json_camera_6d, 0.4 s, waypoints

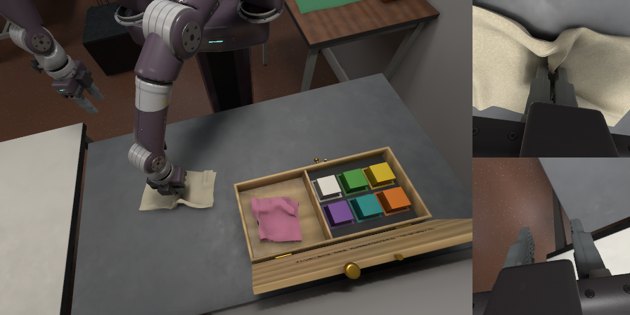R -442 -171 736, 11 46 88, -8 89 -45, 44. L -182 101 742, 11 46 88, -99 5 10, 9. Base. Camera 1475, -10 -46 -88
{"right": {"position": [-0.442, -0.171, 0.736], "rotation": [0.991, 0.019, -0.129, -0.076, 0.888, -0.453], "gripper": 0.044}, "left": {"position": [-0.182, 0.101, 0.742], "rotation": [-0.004, 0.885, -0.466, -0.994, 0.047, 0.097], "gripper": 0.009}, "base": [0.000, 0.000, 0.000]}

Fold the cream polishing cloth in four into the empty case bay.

{"right": {"position": [-0.442, -0.170, 0.735], "rotation": [0.991, 0.019, -0.130, -0.076, 0.888, -0.453], "gripper": 0.044}, "left": {"position": [-0.180, 0.101, 0.746], "rotation": [-0.004, 0.886, -0.464, -0.994, 0.048, 0.100], "gripper": 0.005}, "base": [0.000, 0.000, 0.000]}
